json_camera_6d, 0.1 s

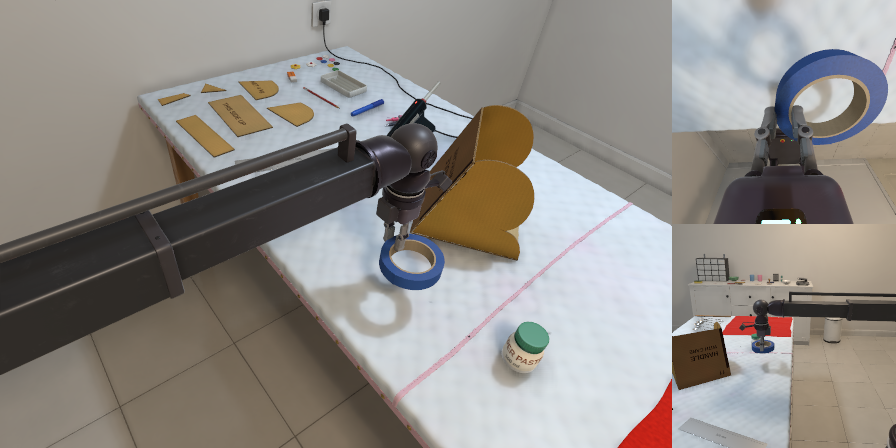R 105 29 793, -5 73 68, 60 57 -57, 15. Camera 671, 6 -73 -68
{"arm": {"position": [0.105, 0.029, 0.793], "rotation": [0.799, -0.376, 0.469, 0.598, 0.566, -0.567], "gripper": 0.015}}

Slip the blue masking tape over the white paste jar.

{"arm": {"position": [0.150, 0.053, 0.772], "rotation": [0.799, -0.377, 0.468, 0.599, 0.563, -0.570], "gripper": 0.001}}
